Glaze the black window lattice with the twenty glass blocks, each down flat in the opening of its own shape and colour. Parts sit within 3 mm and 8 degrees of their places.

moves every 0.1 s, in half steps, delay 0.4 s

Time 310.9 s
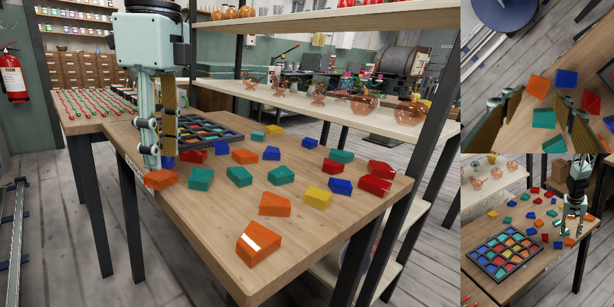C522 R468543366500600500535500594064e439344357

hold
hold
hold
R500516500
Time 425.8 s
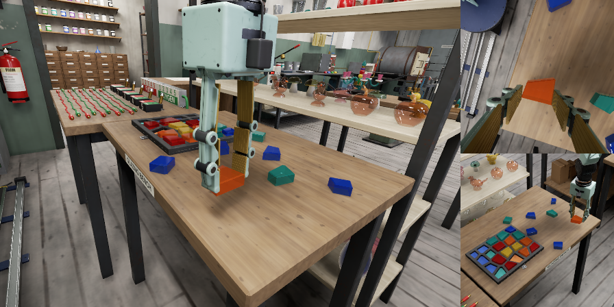C522 R496541354502600498565500576064e447350344

R434500613
R434500615
R436500615
R436500615
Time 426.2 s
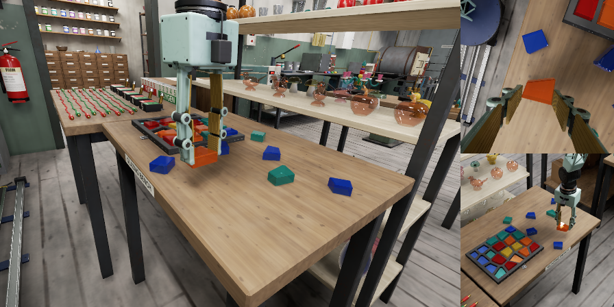C522 R484541376502600498565500576064e440347362

R436500613
R436500613503498503500
R436500615
R436502615
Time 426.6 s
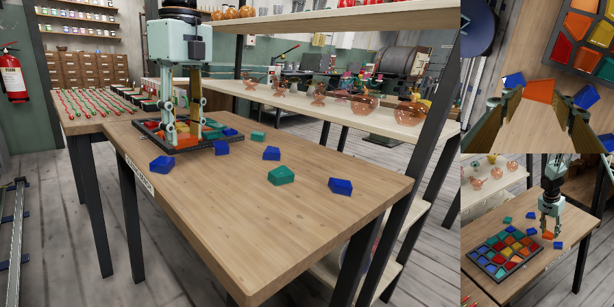C522 R470541401502600498565500576064e431347381

R440506606
R448510594
R460516572505498503500
R471522552
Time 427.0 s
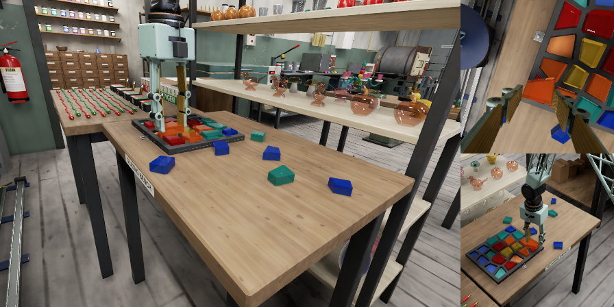C522 R455541428502600498564501577064e421348398

R485522531
R494518515
R499510504
hold
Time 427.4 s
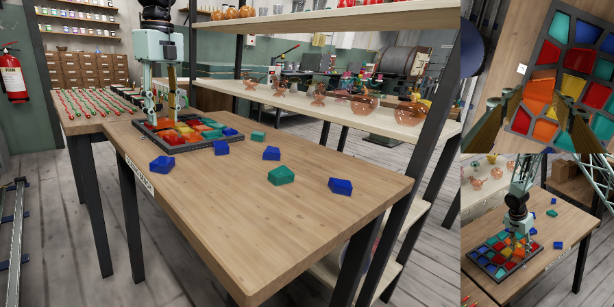C522 R447545442501600499564500577064e415352409

hold
hold
R502510501
R502518501
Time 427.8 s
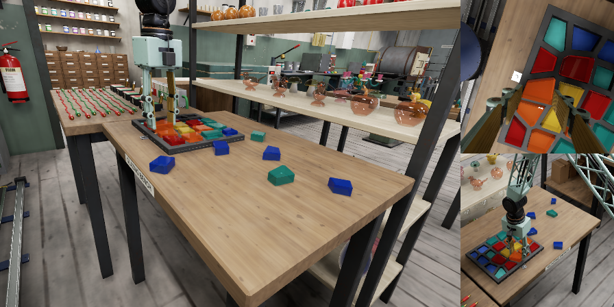C522 R447547443500600500564500577064e416354411

R502520501
R500514500
hold
hold
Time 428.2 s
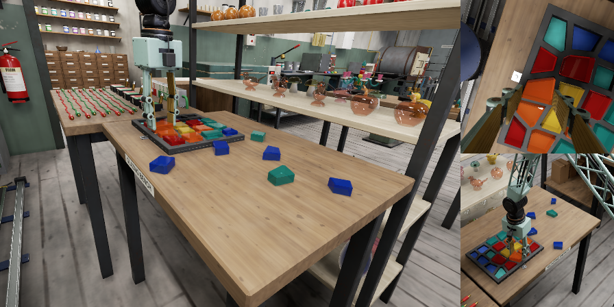C522 R447549443500600500564500577064e417355412

R498502499500502500510
R500502500500502500504
R500500500
R501486498
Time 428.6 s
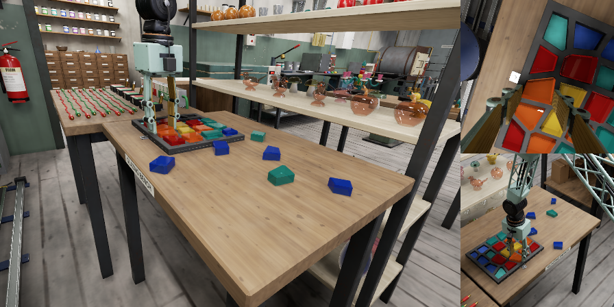C522 R447551443500600500564500577064e418356413

R499470498500498500500
R502464494500494500500
R506470487500486500486
R511476466500464500500
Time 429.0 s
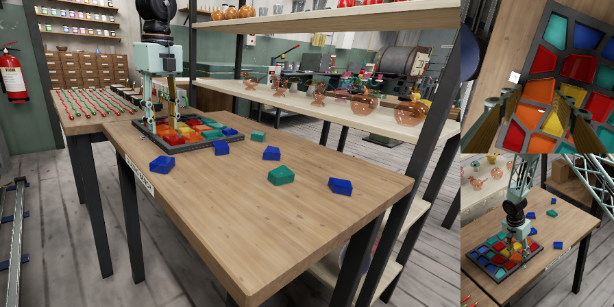C522 R447550443500600500564500577069e417356412

R515484444499444502500
R520494433499434502500
R523498432500432500500
R521500431498430499500
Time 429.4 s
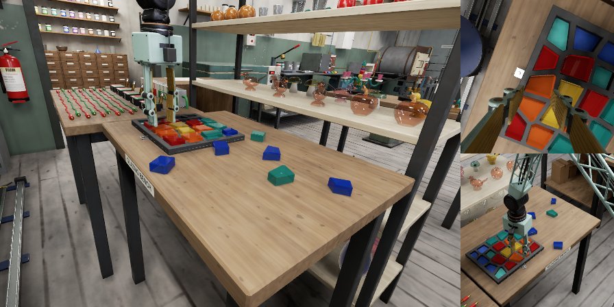C522 R449543438501600500548499588055e415350407

R521500431498430499500
R520502433498432499500
R520500433496432499500
R520500433496432499500
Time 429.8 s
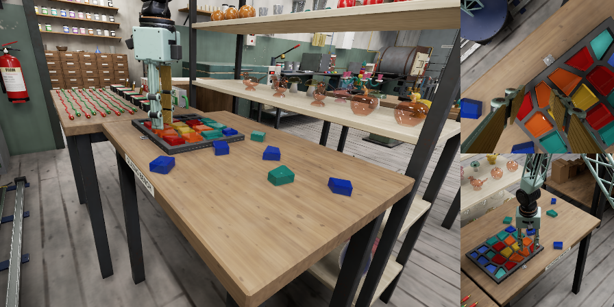C522 R453542423500600501498499600055e420347397

R520500433498432499500
R522500435498432499500
R520502435496432499500
R520502433496432499500
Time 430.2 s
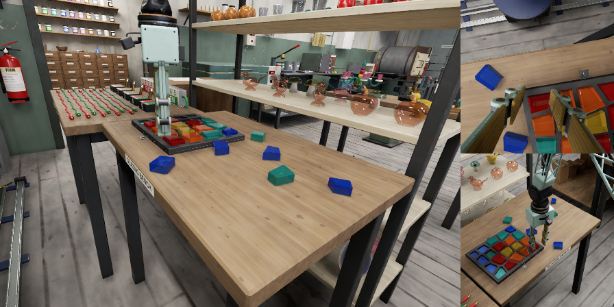C522 R457542408500600501449499586055e426346388

R519504437498438499500
R516506448498448499500
R510508461498460499500
R506508479496478499500
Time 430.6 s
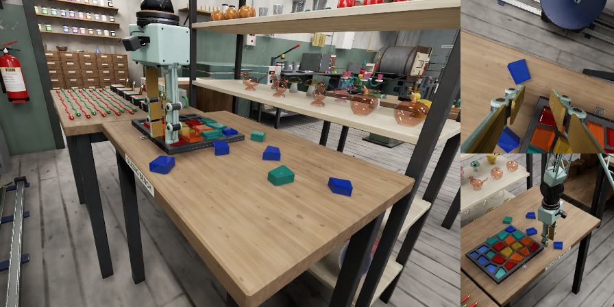C522 R461543396500600501417500556055e431345378

R503506490496490499500
R501504498
hold
hold
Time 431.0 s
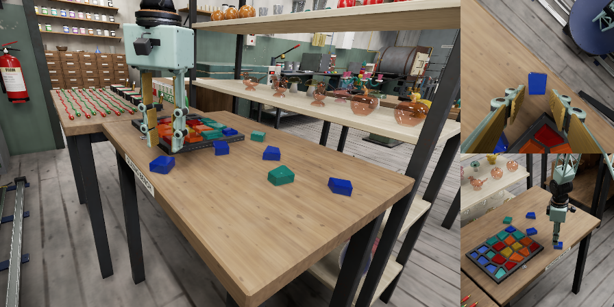C522 R464544387500600500404500528055e435346373

R500516500
R500530500
R499536502
R500530500502502499496
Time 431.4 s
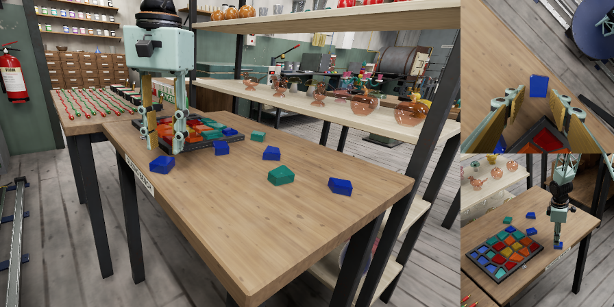C522 R464545387500600500404500527055e435347373

R500520500
R500512500500500500500
hold
hold
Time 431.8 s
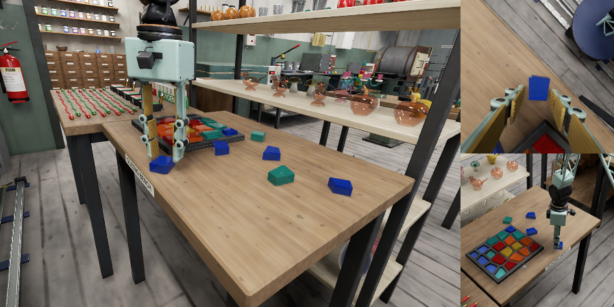C522 R464552387500600500404500528053e440352375

R501500498
R500500500500500500485
hold
R500500500
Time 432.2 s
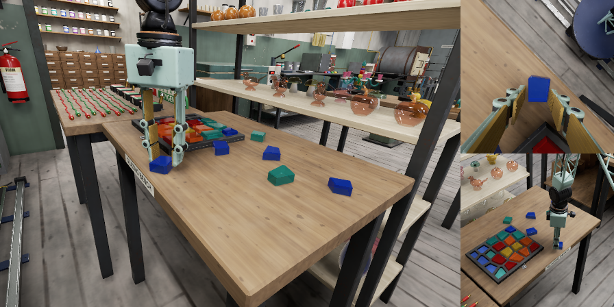C522 R464553387500600500404500528051e441353376

hold
hold
R500500500500500500490
hold
hold
